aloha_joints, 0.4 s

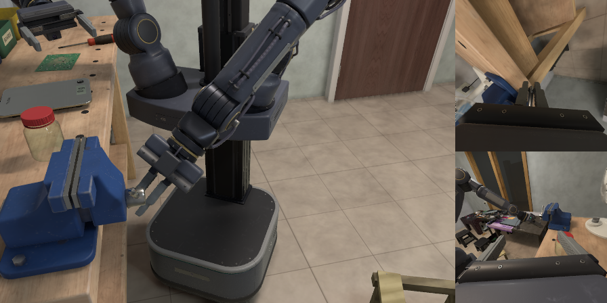R joints 22 -7 -3 126 66 68 59, 381 -170 1074, 49 84 -23, 86 -51 -4, 110. L joints 17 40 23 104 -10 -1 5, 605 108 867, 63 -45 -63, 9 85 -51, 12. Torso joints 436. Camera 1009 429 1316, -78 -28 -56, -34 94 -1
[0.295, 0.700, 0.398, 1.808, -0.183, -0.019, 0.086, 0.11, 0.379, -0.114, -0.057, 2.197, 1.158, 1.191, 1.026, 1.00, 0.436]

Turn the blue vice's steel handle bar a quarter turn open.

[0.208, 0.740, 0.254, 1.795, -0.302, -0.175, -0.064, 0.07, 0.378, -0.114, -0.056, 2.197, 1.158, 1.191, 1.026, 1.00, 0.436]
